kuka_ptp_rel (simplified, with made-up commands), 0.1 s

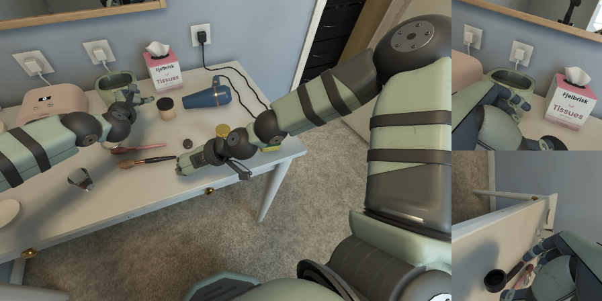R joints 132 32 30 128 -7 12 -126, 461 -46 58, 65 13 -75, -19 98 0, 30, tips 12 11 105, 13 69 105, 6 37 62, -8 34 56. L joints 104 23 66 87 22 40 21, 697 19 140, 56 -71 -42, -79 -61 -1, 30, tips 12 -10 104, 13 -69 105, 5 -36 62, -8 -34 56. Torso joints 577. Camera 124 -27 542, 57 -22 -79, -36 -93 0

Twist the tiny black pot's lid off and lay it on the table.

R: PTP_REL {A1 -0.68, A2 -0.24, A3 0.01, A4 -0.65, A5 -0.27, A6 -0.06, A7 -0.27}
R: GRIP(29.5)
L: GRIP(29.6)
